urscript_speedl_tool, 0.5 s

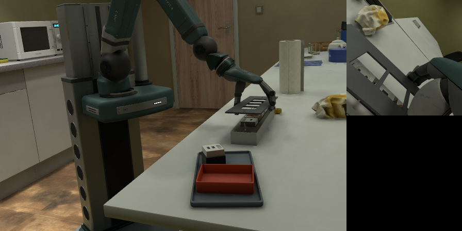R 227 253 1024, 13 98 -16, 90 -18 -41, 90, tips 15 -9 124, 21 98 125, 4 95 125. Base. Camera 318, -2 24 97, 100 8 0

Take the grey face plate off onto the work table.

speedl(in_tool([0.072, -0.013, -0.010, 0.00, -0.03, -0.22]), a=5)
rq_move(55)
set_thumb([0.000, 0.000, 0.000])
set_index([0.000, 0.000, 0.000])
set_middle([0.000, 0.000, 0.000])
set_base([0.000, 0.000, 0.000])
